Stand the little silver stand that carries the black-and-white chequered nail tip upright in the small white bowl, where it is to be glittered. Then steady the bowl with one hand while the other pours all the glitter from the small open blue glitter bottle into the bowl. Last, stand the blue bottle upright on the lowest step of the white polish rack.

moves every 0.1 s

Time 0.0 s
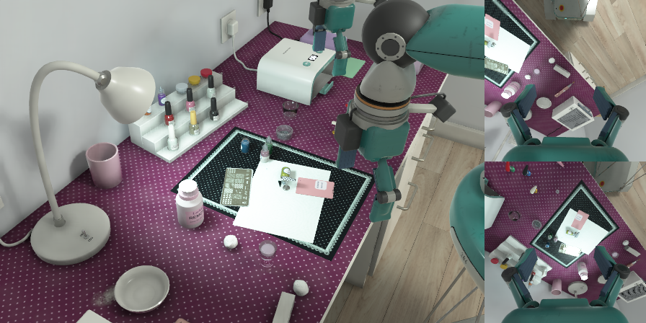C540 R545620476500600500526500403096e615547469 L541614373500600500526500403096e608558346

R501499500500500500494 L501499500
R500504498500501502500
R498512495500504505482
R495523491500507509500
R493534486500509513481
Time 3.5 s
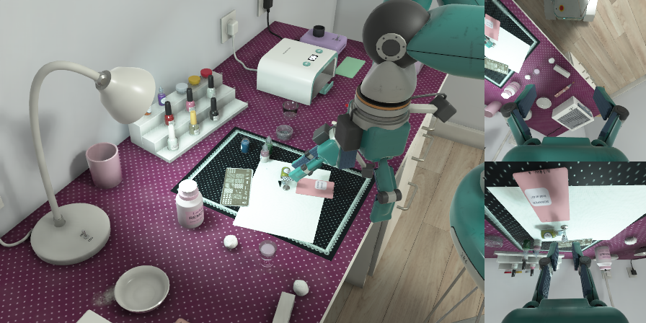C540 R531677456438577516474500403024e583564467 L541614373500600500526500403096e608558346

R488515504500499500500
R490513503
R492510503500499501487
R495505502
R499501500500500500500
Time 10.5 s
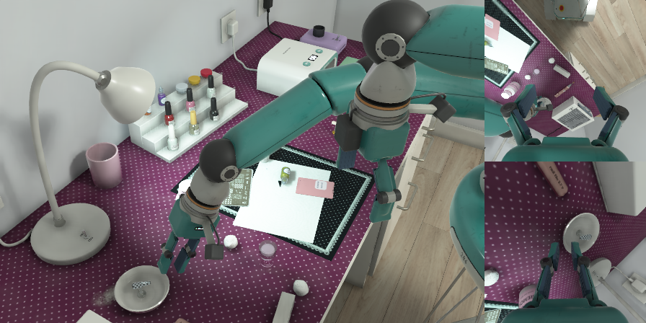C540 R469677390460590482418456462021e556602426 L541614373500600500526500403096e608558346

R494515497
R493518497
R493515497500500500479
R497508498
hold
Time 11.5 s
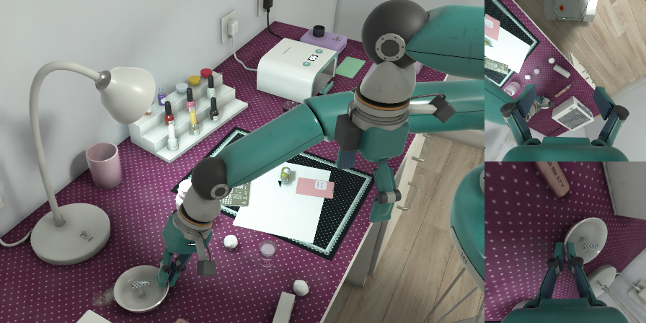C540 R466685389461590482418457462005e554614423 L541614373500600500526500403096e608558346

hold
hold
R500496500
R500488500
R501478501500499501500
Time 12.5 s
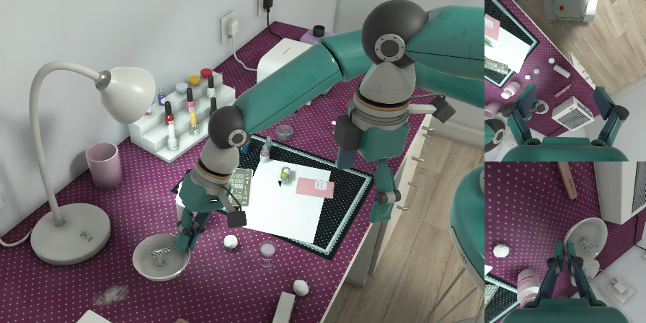C540 R477665395466590474430457443005e559590433 L541614373500600500526500403096e608558346

R554482529501469499500 L501499501500500500495
R558488531502467499500 L501505503501499501500
R559492532502466498500 L501513507502499501484
R559498532502465498500 L502524512504498502500
R559505532502465498500 L502534517506497502479
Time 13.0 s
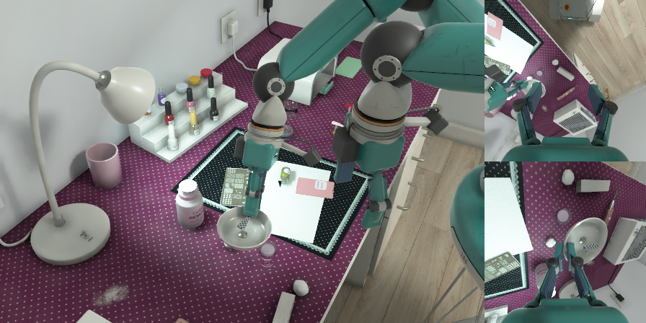C540 R509661413488592462477460411005e572570452 L541622377498600505528505404079e608558346

R558511531501466498500 L502543521508496503500
R556516530501468499500 L502550524509496503475
R547523526501473499500 L503553525510496503500
R535529520501479499500 L503553525510496504477
R520533511501487499500 L502552524510495504500
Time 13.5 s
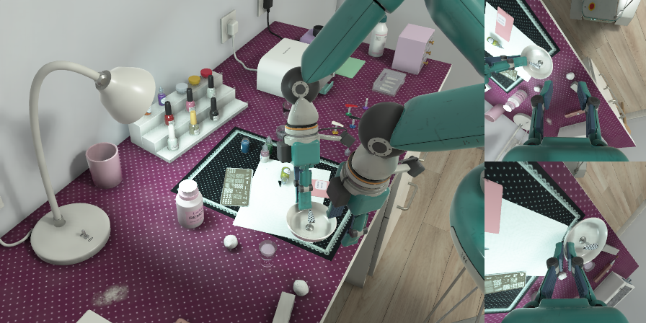C540 R532671426507592463520462410005e577567462 L542648389492598519534521408045e605561346

R509534504501495499500 L502552525510495504481
R502527501 L503547522509496503500
R501517500 L503540519507497503491
R501507500 L502529514506498503500
R501501501500500500515 L501519510504498502500
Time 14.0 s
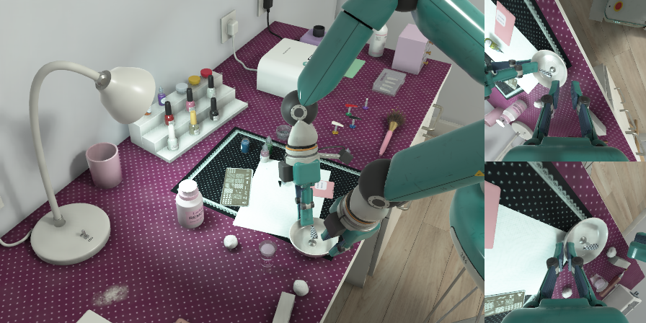C540 R534684427510593464524462410005e572574463 L543673400485593533539536415021e597570350

L501509505
R500499500 L500502502
L500499500
hold
hold
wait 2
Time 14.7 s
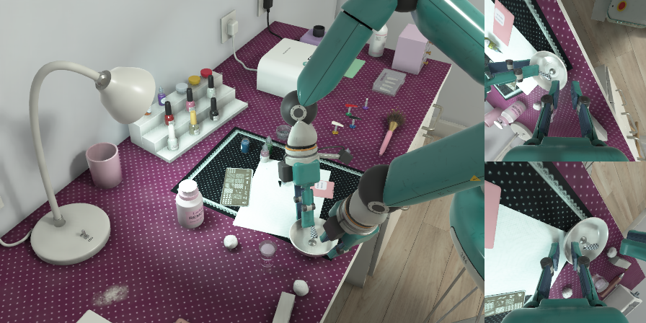C540 R534684427510593464524463410021e572574463 L543675401484593534539537416021e595571351

L501498500
L501497501
hold
hold
hold
R500491503 L500505502
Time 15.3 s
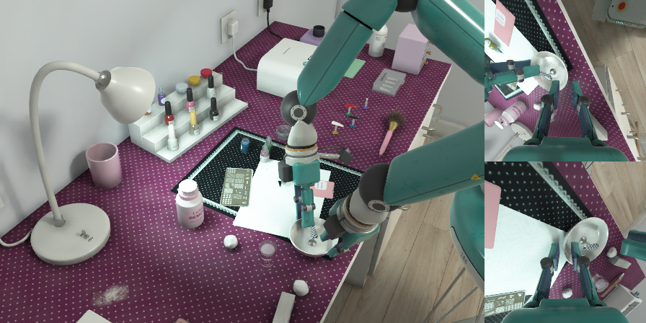C540 R534684427510593464524463410021e572574463 L543674401484593534539537416021e596571351

R498482508499501500503 L499511504
R492474516498507497503 L498515506
R485469522496514492505 L498516507
R479470526493520488500 L499514506
R476474529491525486503 L498510505501500500479
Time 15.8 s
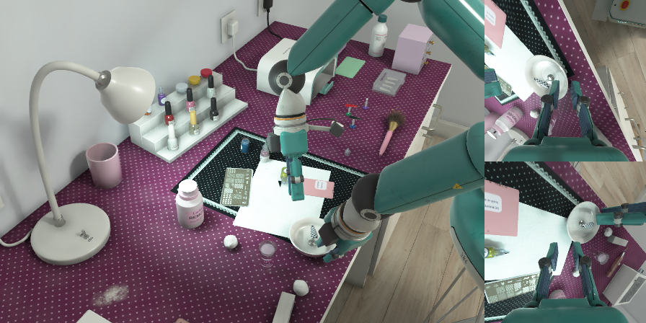C540 R527671436512589456502456410026e575572468 L542682404484593534539537416021e592577354

R477478531491527485500 L499505503
R478480532491528484500 L501502500500500500500
R480483533490528484500 L501499500
R481487534490528485504
R483492535491528485500
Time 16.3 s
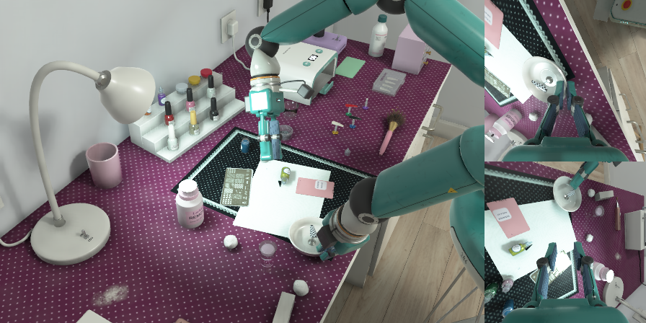C540 R515661454508577436445450433033e573583477 L542684405484593534539538416005e591578355

R485495535491528485500
R487498536491528485500
R489502537491528485500
R492507538491528485500
R495511538491528485503
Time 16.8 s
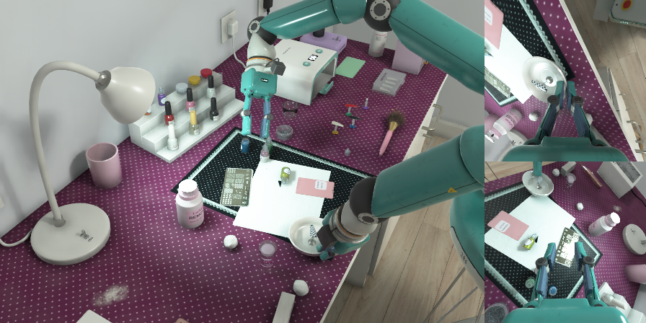C540 R508661474491565425408465481033e573596488 L542684405484593534539538416004e591578355

R497515539491527485500
R499518539491527485500
R500520538491526486500
R501520535492524488500
R501516527495518491500
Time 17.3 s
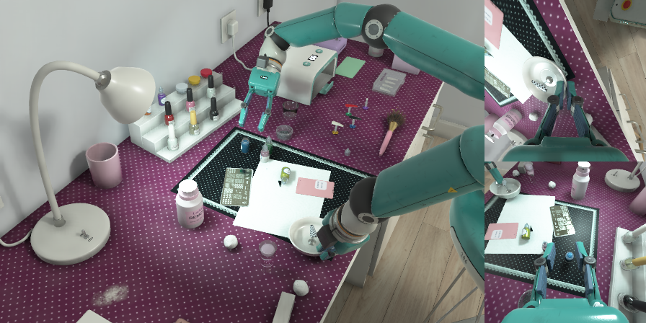C540 R507672495470558424405493532036e577611498 L542684405484593534539537416004e591578355

R501510518497512494500
R500504509498506496500
R500500503
hold
hold
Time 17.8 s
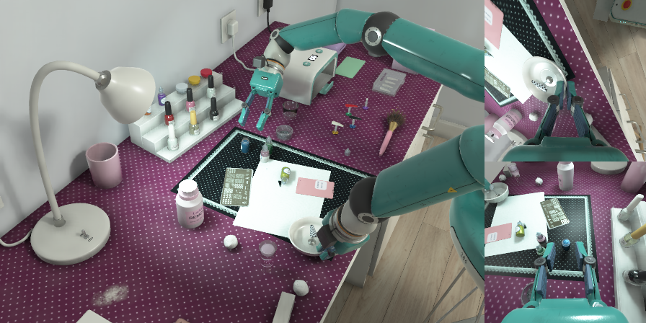C540 R507675500466557426409501542036e578615500 L542684405484593534539538416004e591578355

hold
hold
R498507496
R496515492
R494520488
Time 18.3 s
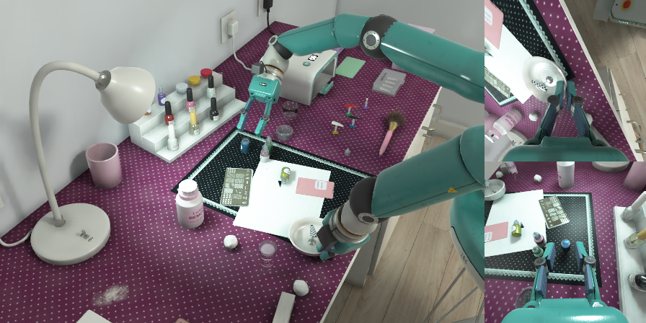C540 R506678498466557426409500542036e577617499 L542684405484593534539537416004e591578355

R494521487
R495517488
R496512490500500500482
R497505494
hold
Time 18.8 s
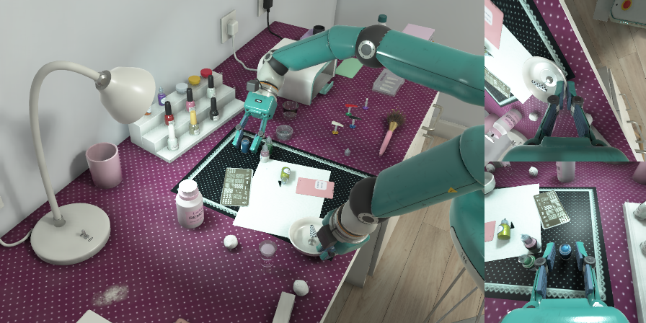C540 R503687492466557425409501542033e574621497 L542684405484593534539538416004e591578355

hold
hold
hold
hold
R501499500500500501496
R501497500
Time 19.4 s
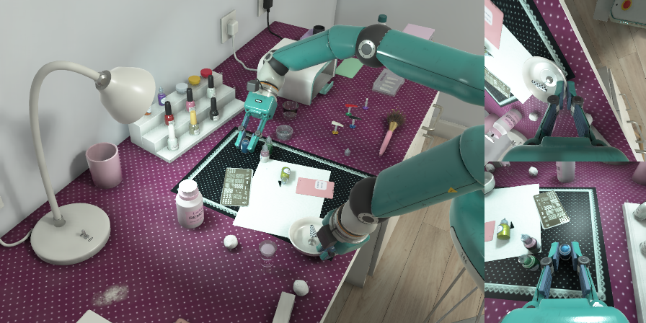C540 R503687492465557425409500542020e574621497 L542684405484593534539538416004e591578355

R501490500
R500482498
R500475486501497500500
R500474472500494499500
R501477458500490499500
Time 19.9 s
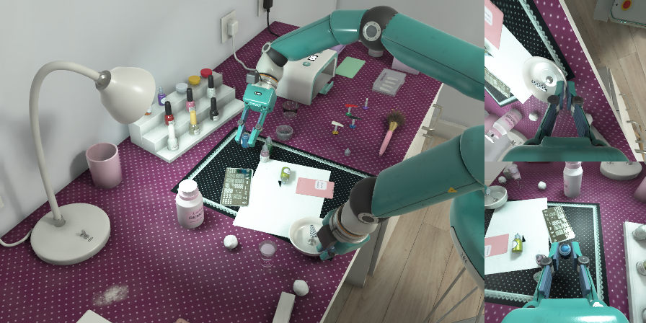C540 R503677484470557424407500537020e574610495 L542684405484593534539537416004e591578355

R502481448500487500500
R505483443500486500500
R509485441500486500500
R512488441500486500500
R516491442499486500500
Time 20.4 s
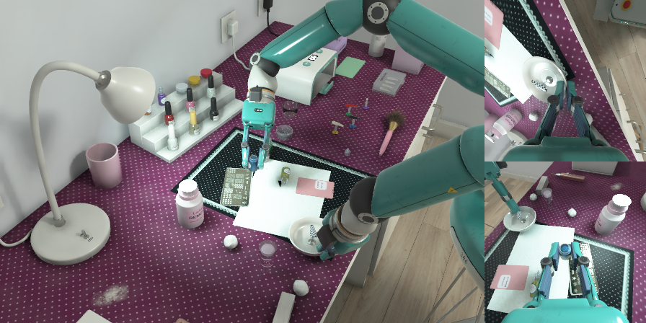C540 R508669452491558419401500511020e570595484 L542684405484593534539538416004e591578355

R520494444499485500500
R524497445500485500500
R528501447500486500500
R532504451500486500500
R531505458500488500500
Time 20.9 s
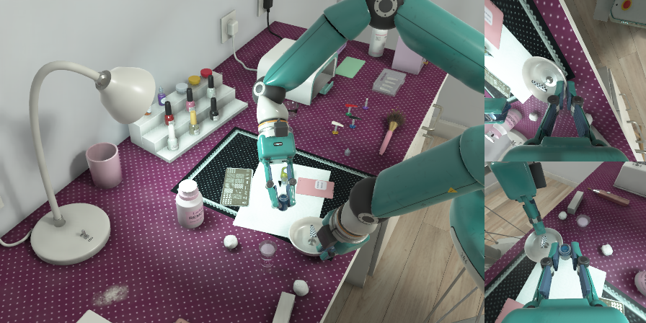C540 R523670423513558419401500484020e567587472 L542684405484593534539538416004e591578355

R527505466500490500500
R520504476499493500500
R513502484499495500500
R507500493
R502499498
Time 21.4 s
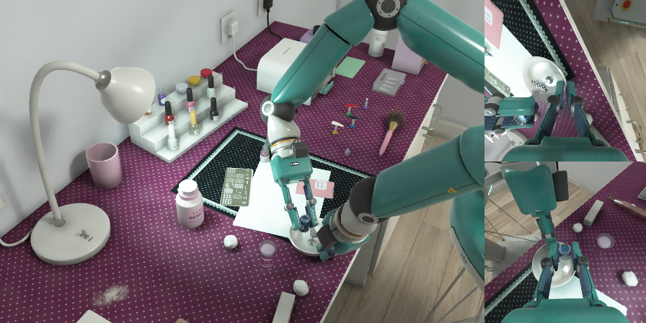C540 R531672413521557421403500474020e566585467 L542684405484593534539538416004e591578355

hold
hold
R500499500499496506500
R498500499497491512500
R497500499494486519500
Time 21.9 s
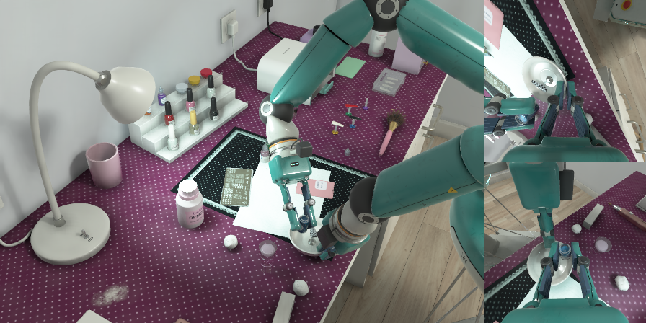C540 R530673413521557421407487466020e566586467 L542684405484593534539537416004e591578355

R496501498492482525500
R495501497490480528500
R495499496489480530500
R496497496488480531500
R497496496487480532500
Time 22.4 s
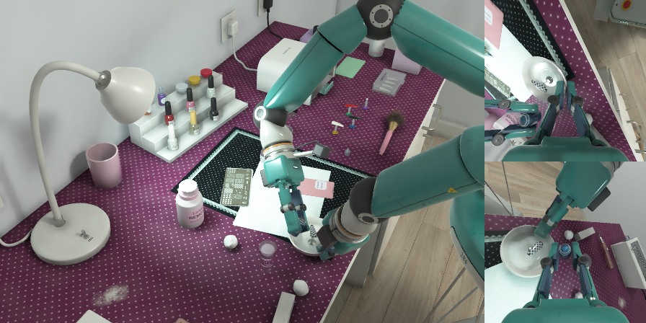C540 R527673411522552417447435446020e564590466 L542684405484593534539538416004e591578355

R497494496486480532500
R497493497486481532500
R499492497486482532500
R500492497485483533500
R501492497485484533500
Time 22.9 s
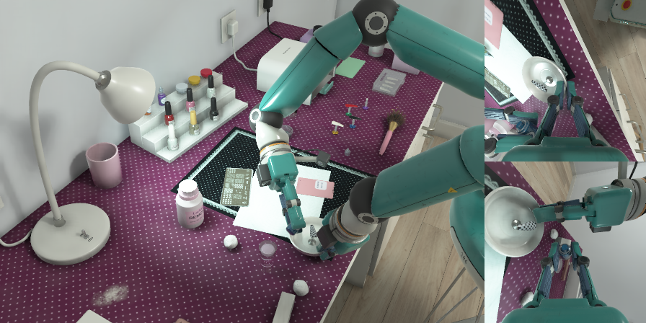C540 R526669409523541412514409462020e562593466 L542684405484593534539537416004e591578355

R502493498484484533500
R503494499484485534500
R504494500483487534500
R505494500482488534500
R506495500482489535500
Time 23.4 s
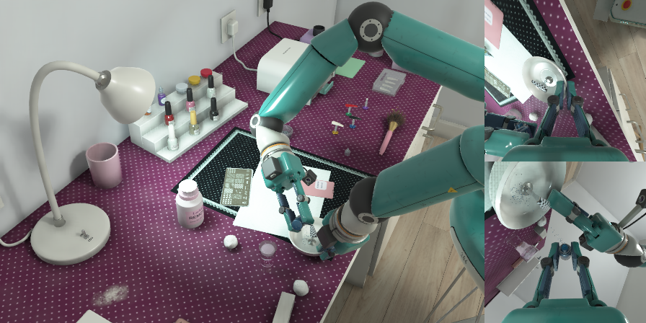C540 R528667409525526407573432500020e561597468 L542684405484593534539538416004e591578355

R506496501482491535500
R506496502482492535500
R506497503483494533500
R506498503484495529500
R505498502487497522500
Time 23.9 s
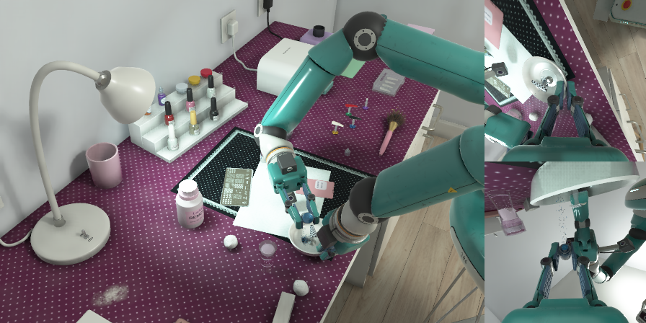C540 R531666410525510404596489524020e560603470 L542684405484593534539538416004e591578355

R504498501492498515500
R503498500496499508500
hold
hold
hold
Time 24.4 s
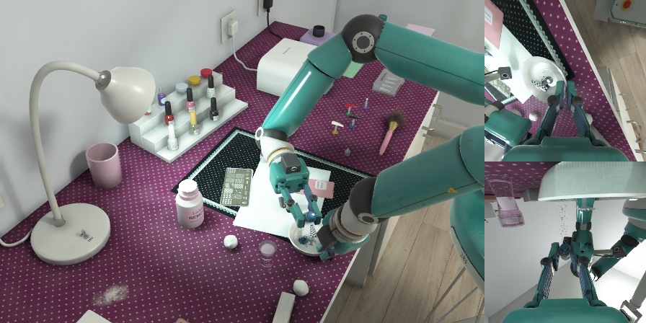C540 R532666410526507404597500526020e560604470 L542684405484593534539538416004e591578355

hold
hold
hold
hold
hold
